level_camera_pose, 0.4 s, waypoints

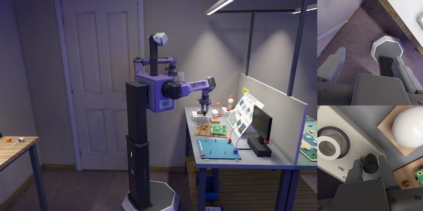R 418 643 1906, 0 100 0, 77 0 -63, 35. L 135 406 2184, 0 100 0, 53 0 -85, 94. Base. Camera 731, 0 29 96, 100 1 0
R604661726500600500577500437035 L534602796500600500553500415094 B500500500

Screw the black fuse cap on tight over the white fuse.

R604661726500600500571500429023
